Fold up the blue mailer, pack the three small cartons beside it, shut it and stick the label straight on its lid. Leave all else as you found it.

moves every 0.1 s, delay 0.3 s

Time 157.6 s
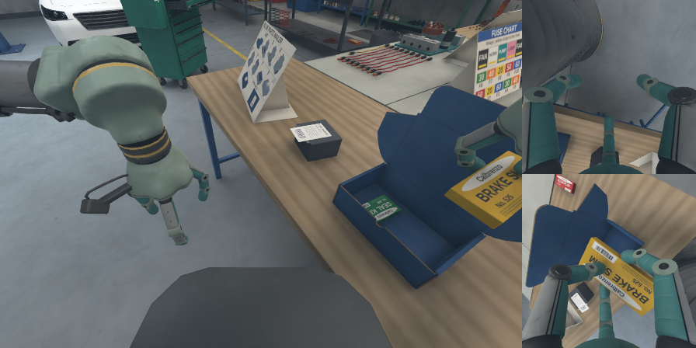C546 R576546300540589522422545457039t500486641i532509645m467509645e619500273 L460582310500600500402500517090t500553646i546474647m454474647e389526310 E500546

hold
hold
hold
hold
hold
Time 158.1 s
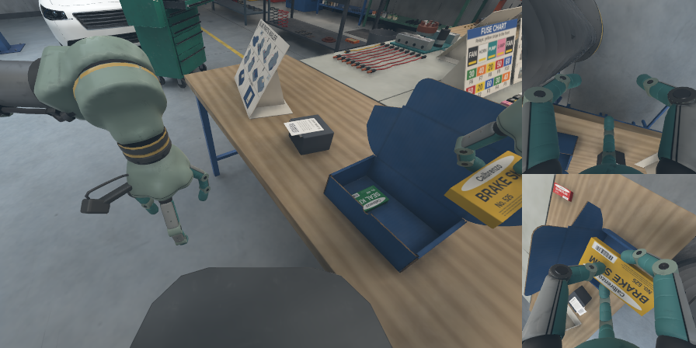C546 R576546300540589522422545457039t500486641i532509645m467509645e620500272 L460582310500600500402500517090t500553646i546474647m454474647e390526308 E500546

hold
hold
hold
hold
R501507505
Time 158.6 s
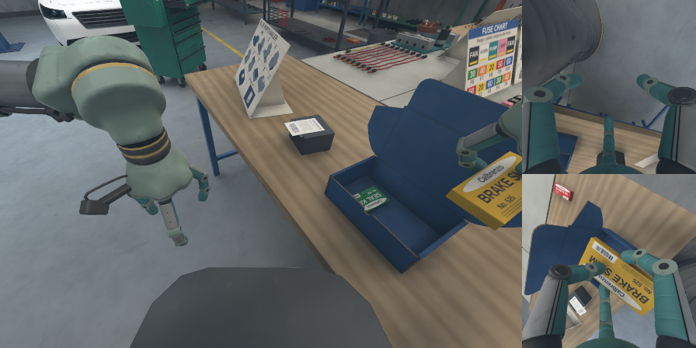C546 R576546299540589522422545457039t500486641i532509645m467509645e621500271 L460582310500600500402500517090t500553646i546474647m454474647e390525307 E500546

R503518511500500501500
R506536523
R509551533499500502500
R511562541499501502500
R512567544499501503500
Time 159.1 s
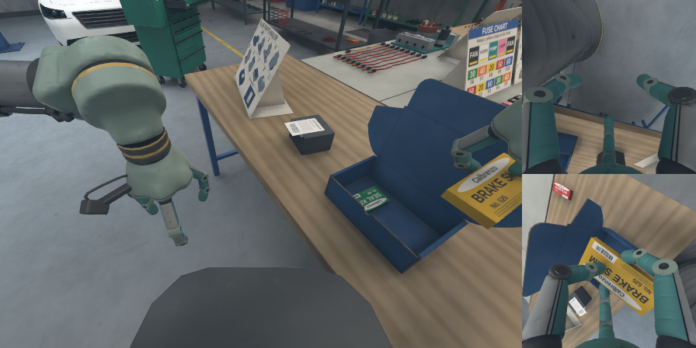C546 R577548300540589522422545458039t500486641i532509645m467509645e621501272 L460582310500600500402500517090t500553646i546474647m454474647e390525307 E500546

R512569543
R512569541500500502500
R511567532500500502500
R510563523
R508558514
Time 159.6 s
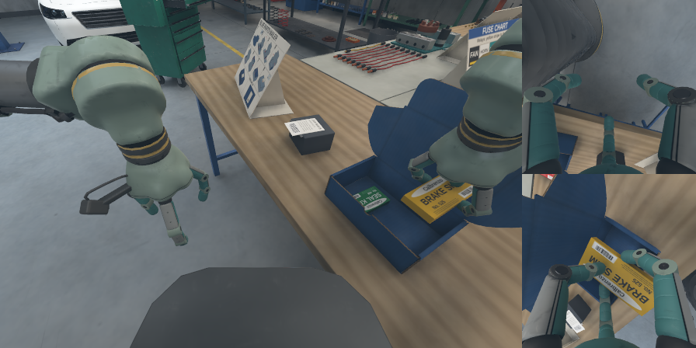C546 R580570315537591520420542458039t500486641i532509645m467509645e625516281 L460582310500600500402500517090t500553646i546474647m454474647e390525307 E500546

R506554507
R503551502
R502549500
R501545499e500524507
R500540499
